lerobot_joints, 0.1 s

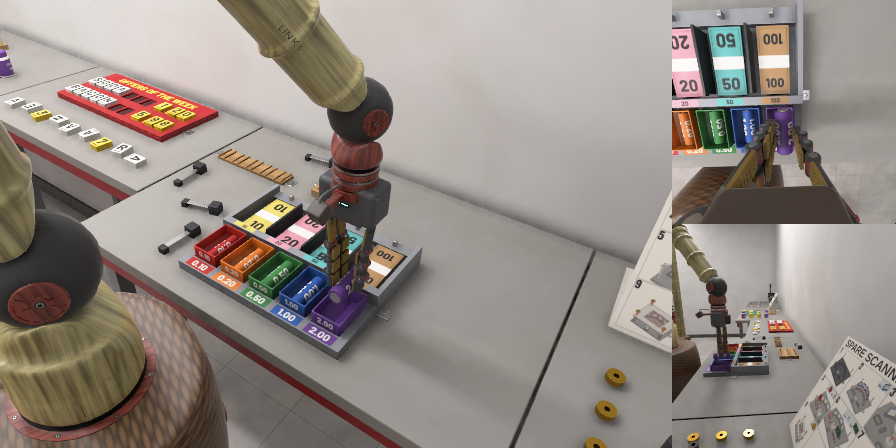R joints 4 -11 36 114 0 41 -29, 424 -26 95, 0 0 -100, 43 -90 0, 26. Torso joints 191. Base. Camera 93 -507 630, 43 68 -60, 86 -51 4
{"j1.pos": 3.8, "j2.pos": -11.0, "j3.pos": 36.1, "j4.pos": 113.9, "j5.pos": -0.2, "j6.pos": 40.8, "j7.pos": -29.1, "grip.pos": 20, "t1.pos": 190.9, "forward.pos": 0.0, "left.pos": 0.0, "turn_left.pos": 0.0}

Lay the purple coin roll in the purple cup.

{"j1.pos": 3.6, "j2.pos": -10.8, "j3.pos": 37.4, "j4.pos": 115.1, "j5.pos": 0.1, "j6.pos": 38.7, "j7.pos": -28.7, "grip.pos": 15, "t1.pos": 190.9, "forward.pos": -0.1, "left.pos": -0.1, "turn_left.pos": 0.0}
